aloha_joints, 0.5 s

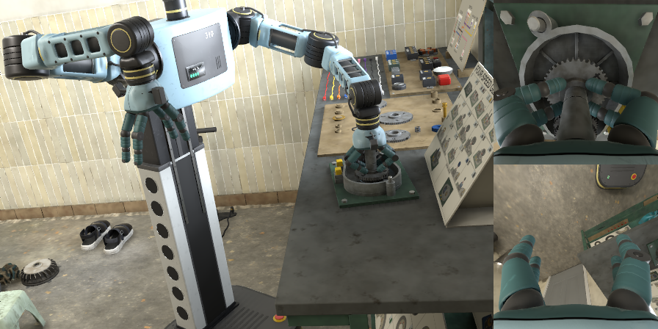R joints 7 108 2 106 -70 94 106, 388 -439 314, 0 0 -100, 0 100 0, 112, tips 19 -66 131, 19 66 131, -19 66 131, -19 -66 131. L joints 71 16 -87 58 -105 78 -100, 567 101 42, 0 0 -100, -80 -60 0, 22, tips 19 19 108, 19 -19 108, -19 -18 108, -19 19 108. Torso joints 778. Base. Camera 1254 -1115 677, -63 68 -37, 76 62 -16
[1.241, 0.276, -1.513, 1.007, -1.825, 1.369, -1.752, 0.20, 0.019, 0.019, 0.108, 0.019, -0.019, 0.108, -0.019, -0.018, 0.108, -0.019, 0.019, 0.108, 0.130, 1.890, 0.032, 1.855, -1.219, 1.636, 1.851, 1.00, 0.019, -0.066, 0.131, 0.019, 0.066, 0.131, -0.019, 0.066, 0.131, -0.019, -0.066, 0.131, 0.778, 0.000, 0.000, 0.000]

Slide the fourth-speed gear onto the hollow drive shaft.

[1.240, 0.274, -1.513, 1.001, -1.825, 1.369, -1.755, 0.27, 0.019, 0.023, 0.108, 0.019, -0.023, 0.108, -0.019, -0.023, 0.108, -0.019, 0.023, 0.108, 0.128, 1.891, 0.034, 1.854, -1.218, 1.635, 1.851, 1.00, 0.019, -0.066, 0.131, 0.019, 0.066, 0.131, -0.019, 0.066, 0.131, -0.019, -0.066, 0.131, 0.778, 0.000, 0.000, 0.000]
